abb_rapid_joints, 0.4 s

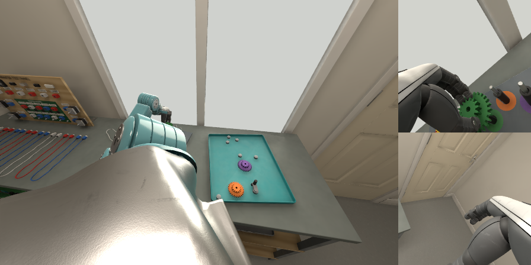R joints 120 26 -61 98 80 -114 66, 459 -111 506, 0 0 -100, 100 0 0, 96, tips 15 -12 123, 21 106 124, 4 106 125. L joints -31 28 78 103 40 -76 11, 111 720 104, 0 0 -100, -42 -91 0, 31, tips 14 -23 124, 24 -68 125, 6 -71 125. Torso joints 315. Base. Head 71 42. Camera 92 79 578, 24 71 -66, 95 -32 0
T_ROB_R: MoveAbsJ [120.1,26.1,-61.3,97.8,80.0,-113.6,66.4], vmax, fine, tool0;
T_ROB_R: g_MoveTo 96.0;
T_ROB_R: Set_thumb [15.0,-12.0,123.1];
T_ROB_R: Set_index [21.2,105.6,124.3];
T_ROB_R: Set_middle [4.0,106.3,125.3];
T_ROB_L: MoveAbsJ [-31.4,28.0,78.0,102.7,40.0,-75.9,11.5], vmax, fine, tool0;
T_ROB_L: g_MoveTo 31.4;
T_ROB_L: Set_thumb [14.2,-23.0,123.8];
T_ROB_L: Set_index [23.9,-68.3,125.2];
T_ROB_L: Set_middle [6.3,-70.5,125.4];
Set_torso [315.1];
Set_base [0.0,0.0,0.0];
Set_head [71.2,41.6];

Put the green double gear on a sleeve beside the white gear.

T_ROB_L: MoveAbsJ [-31.9,28.1,77.5,100.8,43.2,-74.1,6.8], vmax, fine, tool0;
T_ROB_L: g_MoveTo 16.4;
T_ROB_L: Set_thumb [16.2,-37.0,120.8];
T_ROB_L: Set_index [22.5,-61.8,123.2];
T_ROB_L: Set_middle [5.8,-61.7,122.2];
Set_base [0.0,-0.1,0.0];
